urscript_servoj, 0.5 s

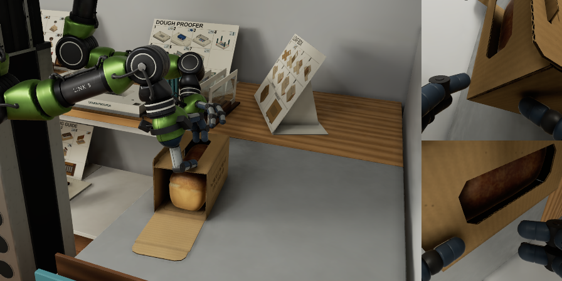R joints -16 -7 118 -8 -95 -68, 467 -53 142, 32 60 -74, -9 79 60, 46, tips 0 -32 129, 12 31 130, -12 31 131. L joints 14 -23 113 38 -87 -45, 423 121 116, 68 -67 -29, -48 -12 -87, 54, tips 0 33 129, 12 -29 146, -12 -47 146. Torso joints 747. Base. Camera 797 -861 548, -32 86 -40, 93 36 2
servoj([-0.2821, -0.1272, 2.0623, -0.1345, -1.6574, -1.1824]) # right
rq_move(162) # right
set_thumb([0.000, -0.032, 0.129]) # right
set_index([0.012, 0.031, 0.130]) # right
set_middle([-0.012, 0.031, 0.131]) # right
servoj([0.2460, -0.3987, 1.9752, 0.6709, -1.5129, -0.7853]) # left
rq_move(146) # left
set_thumb([0.000, 0.033, 0.129]) # left
set_index([0.012, -0.029, 0.146]) # left
set_middle([-0.012, -0.047, 0.146]) # left
set_torso([0.747])
set_base([0.000, 0.000, 0.0000])

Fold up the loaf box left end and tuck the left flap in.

servoj([-0.2363, -0.1155, 2.1098, -0.1073, -1.7245, -1.2368]) # right
rq_move(140) # right
set_thumb([0.000, -0.045, 0.133]) # right
servoj([0.1657, -0.3987, 2.1142, 0.4285, -1.5242, -0.8642]) # left
set_index([0.012, -0.030, 0.146]) # left
set_middle([-0.012, -0.048, 0.146]) # left
set_base([0.000, 0.000, -0.0002])
